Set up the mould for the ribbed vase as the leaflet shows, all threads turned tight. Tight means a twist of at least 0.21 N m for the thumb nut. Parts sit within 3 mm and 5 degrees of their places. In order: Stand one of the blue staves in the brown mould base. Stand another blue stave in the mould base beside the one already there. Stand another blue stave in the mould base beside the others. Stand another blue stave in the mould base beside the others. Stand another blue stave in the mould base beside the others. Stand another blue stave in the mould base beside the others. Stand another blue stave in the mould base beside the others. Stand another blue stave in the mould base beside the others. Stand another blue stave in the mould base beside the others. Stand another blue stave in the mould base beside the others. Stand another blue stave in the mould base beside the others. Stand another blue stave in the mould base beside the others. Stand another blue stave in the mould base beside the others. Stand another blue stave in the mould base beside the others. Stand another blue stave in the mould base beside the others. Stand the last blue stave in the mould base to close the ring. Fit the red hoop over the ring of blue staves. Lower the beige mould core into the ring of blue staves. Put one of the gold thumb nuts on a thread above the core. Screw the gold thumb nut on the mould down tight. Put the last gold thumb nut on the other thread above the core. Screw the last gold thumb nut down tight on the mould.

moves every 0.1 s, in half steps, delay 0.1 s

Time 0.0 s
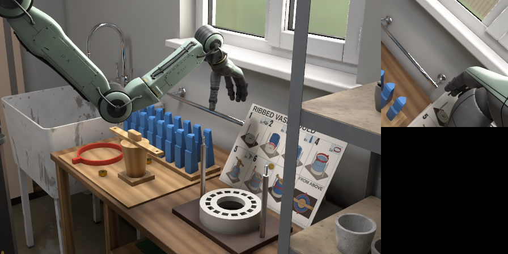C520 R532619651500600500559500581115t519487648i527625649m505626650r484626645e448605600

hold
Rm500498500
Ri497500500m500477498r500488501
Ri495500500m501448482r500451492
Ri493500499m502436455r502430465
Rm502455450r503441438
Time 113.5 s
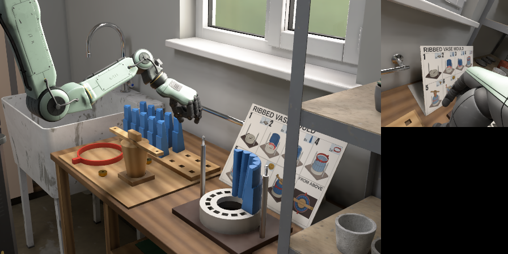C520 R501637659515596524595493469021t520528649i520585650m508552590r486549579e402602593

R450508576495438503500
R451508578494438501500
R451508578496438500500
R452510577496440500500
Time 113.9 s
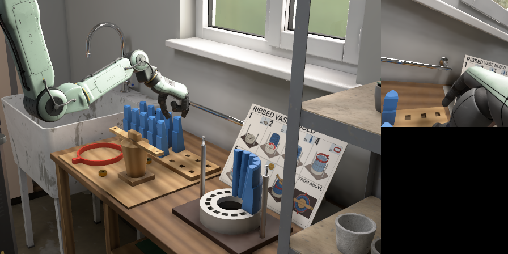C520 R489639676503597523598493516021t520528649i520585650m508552590r486549579e400602592

R455512573497444499500
R460514563497450499500
R468516552497460499500
R477520537500472500500
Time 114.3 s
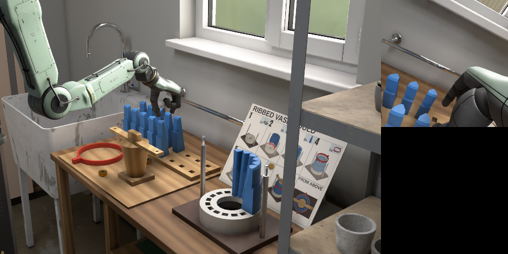C520 R480641691496598518584493554021t520528649i520585650m508552590r486549579e402602596

R486524520501484502500
R495514508501494502500
hold
hold
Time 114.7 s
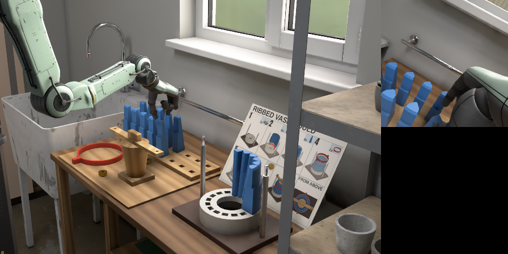C520 R477645695494598517578494562021t520528649i520585650m508552590r486549579e404601598

R500502500500500500500
R500504500
R500516500
R500530500t500501500i500497500
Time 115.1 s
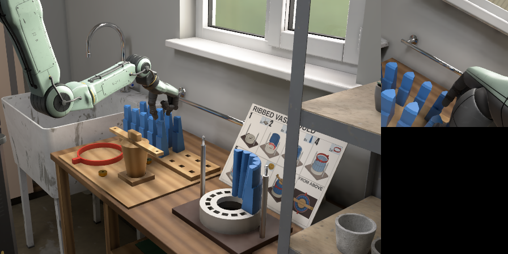C520 R477645695494598518578494563021t520528649i520585650m508552590r486549579e404601598

R500540500t500504500i501494500
R501540502
R500534500t500504500i501494500
R500526500t499504500i500494500
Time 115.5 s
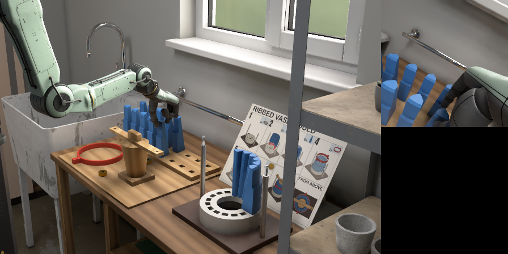C520 R477654695494598517578494563015t520531648i521580650m508552590r486549579e404601597

R499516498i500494500
Rt500504500i500499500
Rt501504499i501495498m500500499
Rt501511497i502487496m500500497r500500497
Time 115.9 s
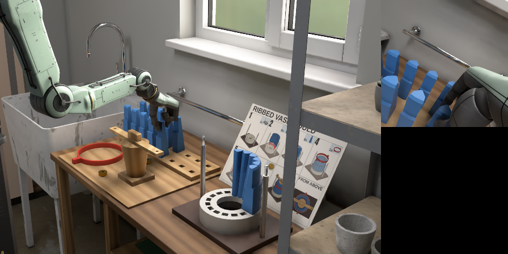C520 R477656695494598518578494562011t519534649i521576651m508552590r486549579e403601597

Rt502518494i503480493m500499496
Rt502519494i503480493m500500496r500500496
Ri503480493m500500496r500500497
Rm500500496r500500497
Rm500500496r500500497
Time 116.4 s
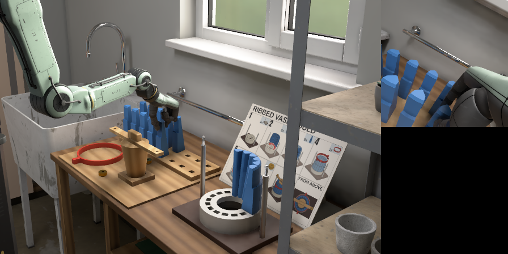C520 R477657694494598518578494562009t520535648i521574650m508552585r486549575e403601597

R500498500m500500496r500501497
R500490500
R501480502m500500496r500501497
R501472502
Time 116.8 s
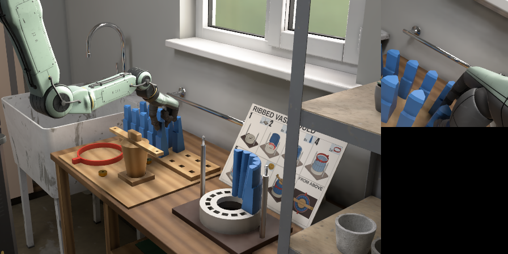C520 R477656694494598517578494562009t520535648i521574650m508552580r486549571e403601597

R500470500m500501497r500501497
R502470496
R506472490500506500500
R515476475500516500500
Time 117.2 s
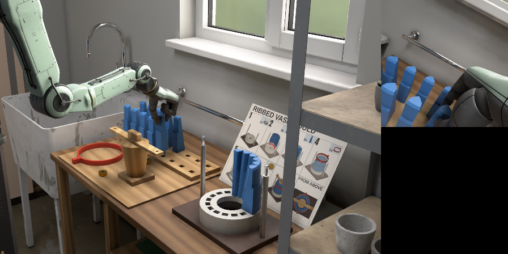C520 R477650694494598518578494562010t520535648i521574650m509553576r486551568e403601597

R524482458498528501500
R536484439500540500500
R544486425499548498500
R548486416497554499500
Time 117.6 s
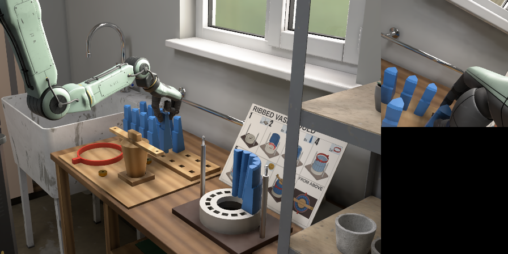C520 R483646685497598519589494545010t520535648i521574650m509553576r486551568e401602594

R550486412498556501500
R553486413500558500500
R553488413499558498500
R553488413497558499500
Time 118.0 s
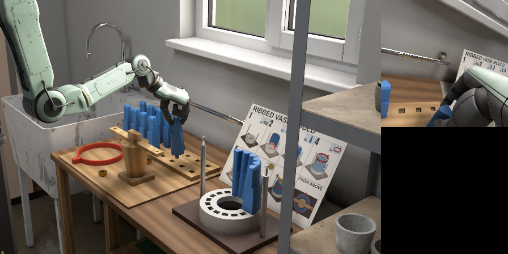C520 R494643666505598519600494505010t520535648i521574650m509553576r486551568e400603591

R553488413497558499500
R555488412497558499500
R553488413497558499500
R553488413496558500500
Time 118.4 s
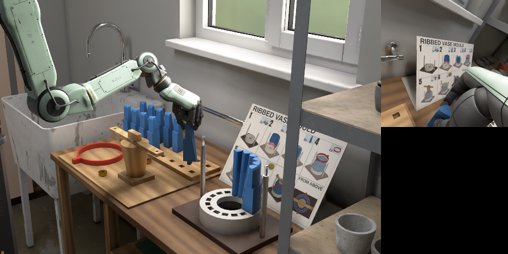C520 R505640647512598515592494462010t520535648i521574650m509553576r486551568e403602592

R553490413498558501500
R555492412498558501500
R553496413498558501500
R552498416497556499500
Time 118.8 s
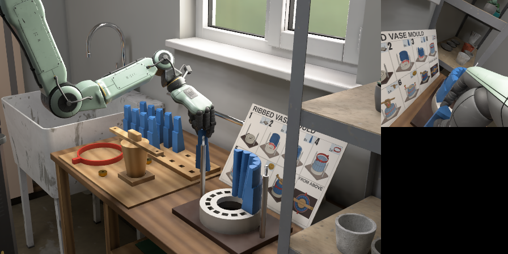C520 R517638627516598508568495426009t520535648i521574650m509553576r486551568e413599596

R548502420497552499500
R540504434498544501500
R531504447498536501500
R523502461499528498500
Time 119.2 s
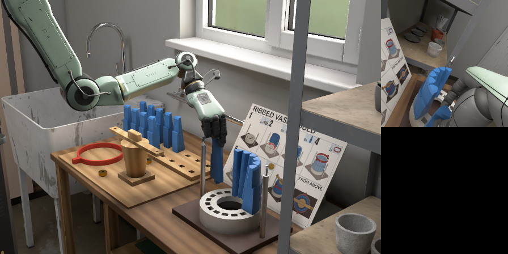C520 R527639610518598501535495406009t520535648i521574650m509553576r486551568e426595598

R516502472499520498500
R510500482500512500500
R507500489498508501500
R504500495
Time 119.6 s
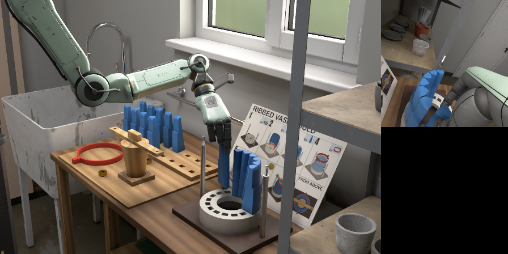C520 R531639603518598498519495402009t520535648i521574650m509553576r486551568e432592599

hold
hold
hold
R500500500500504500500
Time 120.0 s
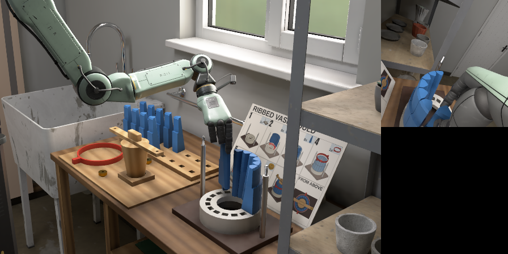C520 R532640602518598497517494402009t520535648i521574650m509553576r486551568e433591599

R504500500499508498500
R508500502499510498500
R508498502497510499500
R505498501497510499500
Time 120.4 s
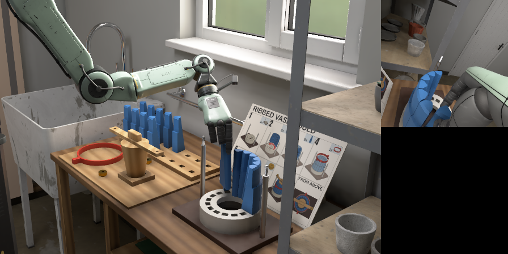C520 R533640602518598496512493401009t520535648i521574650m509553576r486551568e435590600

R505500501500510500500
R503502501500506500500
R500506500
R500510500
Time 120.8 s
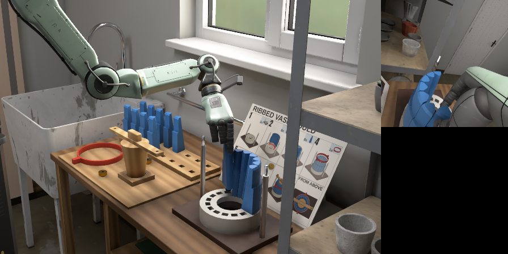C520 R534640602518598493506492400009t520535648i521574650m509553576r486551568e439588602

R500508500
R500508500
R498508501
hold
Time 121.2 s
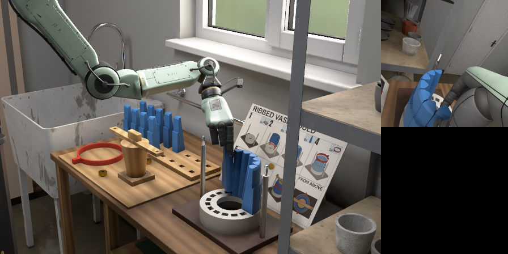C520 R534642602518598493506492400009t520535648i521574650m509553576r486551568e439588602

R500502500
R500500500
hold
hold
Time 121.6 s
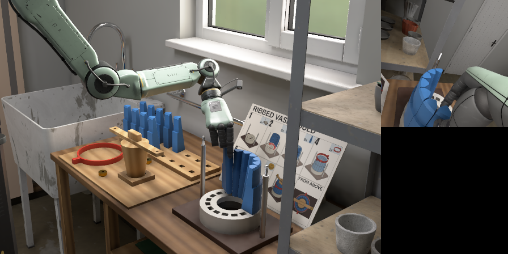C520 R534643602518598493506492400009t520535648i521574650m509553576r486551568e439588602

hold
R499506498
R501512497501502502500t501515496i502486496m500501500r500501500
R502510499t501505499i501495499m500501500
Rt500499500i500501500m500499500r500499500
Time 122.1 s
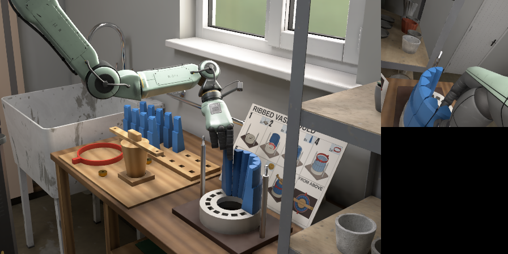C520 R534645602517598493505492400010t519535648i521574650m509554576r486551568e439587602

R500500500m500499500r500499500
R498498501t500499500
R498486501i500501500
R500472500t500497500i499503500
R500466500t500494500i499508500m500500502r500499503
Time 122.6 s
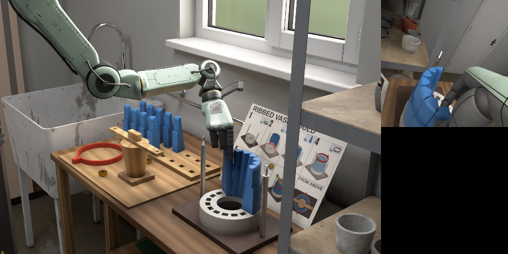C520 R534644602517598493505492400013t519533648i521576650m509553576r486550568e439587602

R498464501500498500500m500499505r500499506
R495466512500492500500t500497500m500500507r500498508
R487470526499484503500m499500507r500499507
R479480547498472504500i500501500m499500508r500500505
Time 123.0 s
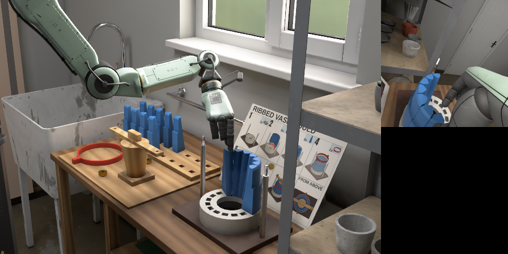C520 R534636603518598494508493401021t519527648i520584650m509552581r486549574e438588602

R473490565498460504500m500500503r500500503
R466496580499450505500m500500503r500500502
R463502591500444507500m500500503
R461506595499442505500
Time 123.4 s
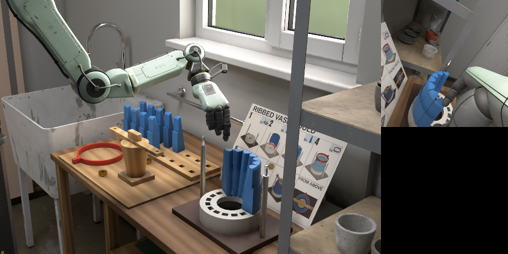C520 R528633617515599497536492407022t519527648i520585650m508552587r486548579e430592603

R461506595499442505500
R460508598497442506500
R460508598496442505500
R460508598496442505500
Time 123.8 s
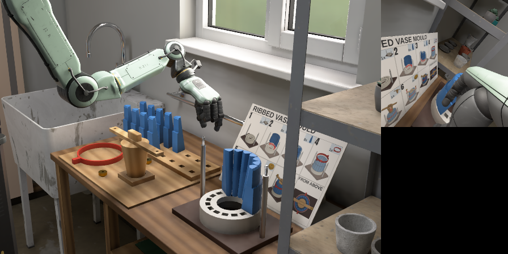C520 R519634638511599501573493432022t519527648i520585650m508552590r486548579e420595604

R460508598496442505500
R462508597497442502500
R462510597497440502500
R460510598497440502500
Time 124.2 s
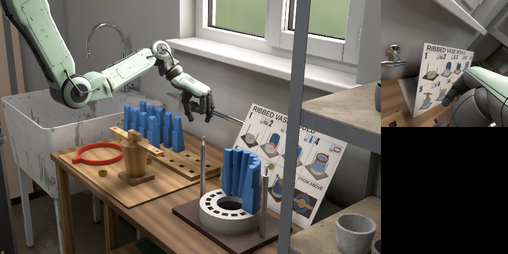C520 R511636660508600500595493471022t519527648i520585650m508552590r486548579e415597606

R460508598496442500500
R460508598496442500500
R460510598496442500500
R461512595495444499500
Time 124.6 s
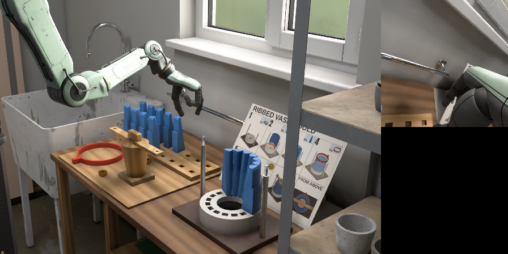C520 R502638682507600498598493516022t519527648i520585650m508552590r486548579e413596609

R462512590495446499500
R469514577497454499500
R475516561500462500500
R486522539500476500500
